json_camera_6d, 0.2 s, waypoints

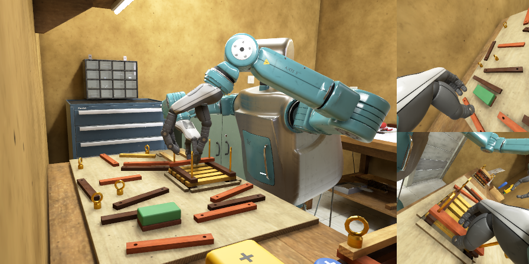R -21 95 1017, -1 99 17, 45 16 -88, 30, tips 15 24 124, 21 69 125, 4 70 125. L -22 30 628, -1 98 17, 99 -1 12, 36, tips 15 -21 124, 21 -72 125, 4 -72 125. Base. Camera 338, 1 -98 -18
{"right": {"position": [-0.021, 0.095, 1.017], "rotation": [0.892, -0.064, 0.447, 0.452, 0.155, -0.879], "gripper": 0.030, "thumb": [0.015, 0.024, 0.124], "index": [0.021, 0.069, 0.125], "middle": [0.004, 0.070, 0.125]}, "left": {"position": [-0.022, 0.030, 0.628], "rotation": [-0.125, -0.172, 0.977, 0.992, -0.010, 0.125], "gripper": 0.036, "thumb": [0.015, -0.021, 0.124], "index": [0.021, -0.072, 0.125], "middle": [0.004, -0.072, 0.125]}, "base": [0.000, 0.000, 0.000]}

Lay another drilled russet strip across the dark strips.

{"right": {"position": [-0.051, 0.042, 1.028], "rotation": [0.894, -0.060, 0.445, 0.448, 0.156, -0.880], "gripper": 0.034, "thumb": [0.015, 0.022, 0.124], "index": [0.021, 0.072, 0.125], "middle": [0.004, 0.072, 0.125]}, "left": {"position": [-0.022, 0.031, 0.628], "rotation": [-0.117, -0.175, 0.978, 0.993, -0.007, 0.117], "gripper": 0.036, "thumb": [0.015, -0.020, 0.124], "index": [0.021, -0.072, 0.125], "middle": [0.004, -0.072, 0.125]}, "base": [0.000, 0.000, 0.000]}
